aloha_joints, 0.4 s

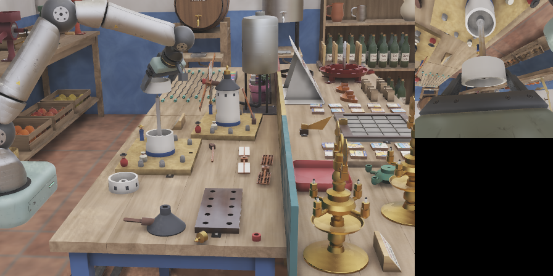R joints -35 30 -12 81 45 90 60, 441 361 260, -48 48 -74, -71 -71 0, 91. Torso joints 452. Base. Camera 794 -1416 647, -10 95 -31, 99 10 -3
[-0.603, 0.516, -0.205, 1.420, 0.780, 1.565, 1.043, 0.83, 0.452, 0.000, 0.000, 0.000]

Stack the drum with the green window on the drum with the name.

[-0.597, 0.520, -0.201, 1.434, 0.782, 1.558, 1.021, 0.74, 0.452, 0.000, 0.000, 0.000]
